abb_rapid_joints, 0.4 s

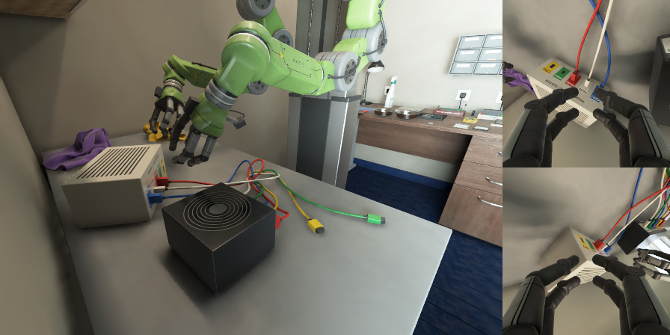R joints 17 -34 59 82 71 -97 -84, 514 -162 143, 54 52 -67, -30 86 42, 18, tips 18 -17 146, 18 17 147, -18 17 147, -18 -17 146. L joints 0 -19 72 51 62 -99 -71, 572 64 144, 33 -52 -79, 32 85 -43, 23, tips 18 19 146, 18 -20 146, -18 -19 147, -18 19 146. Torso joints 747. Base. Camera 789 521 325, -62 -67 -41, -73 69 -2
T_ROB_R: MoveAbsJ [17.4,-34.4,59.3,81.9,71.0,-97.3,-84.3], vmax, fine, tool0;
T_ROB_R: g_MoveTo 18.3;
T_ROB_R: Set_thumb [18.4,-17.3,146.5];
T_ROB_R: Set_index [18.4,17.1,146.7];
T_ROB_R: Set_middle [-18.4,17.4,146.6];
T_ROB_R: Set_ring [-18.4,-17.4,146.5];
T_ROB_L: MoveAbsJ [-0.2,-18.6,72.0,50.8,62.2,-99.3,-71.3], vmax, fine, tool0;
T_ROB_L: g_MoveTo 22.7;
T_ROB_L: Set_thumb [18.1,19.2,146.4];
T_ROB_L: Set_index [18.4,-19.5,146.3];
T_ROB_L: Set_middle [-18.4,-19.0,146.8];
T_ROB_L: Set_ring [-18.4,18.8,146.5];
Set_torso [747.1];
Set_base [0.0,0.0,0.0];

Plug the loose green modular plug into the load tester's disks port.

T_ROB_R: MoveAbsJ [17.4,-35.3,59.6,82.8,71.0,-97.3,-84.2], vmax, fine, tool0;
T_ROB_R: g_MoveTo 18.1;
T_ROB_R: Set_thumb [18.4,-17.5,146.4];
T_ROB_R: Set_index [18.4,17.2,146.7];
T_ROB_R: Set_middle [-18.4,17.5,147.2];
T_ROB_R: Set_ring [-18.4,-17.9,147.2];
T_ROB_L: MoveAbsJ [0.0,-19.6,72.6,51.6,62.5,-99.6,-71.2], vmax, fine, tool0;
T_ROB_L: g_MoveTo 22.9;
T_ROB_L: Set_thumb [18.1,19.3,146.2];
T_ROB_L: Set_index [18.4,-20.1,146.4];
T_ROB_L: Set_middle [-18.4,-19.6,146.7];
T_ROB_L: Set_ring [-18.4,19.6,146.2];
Set_base [-44.6,31.2,0.4];
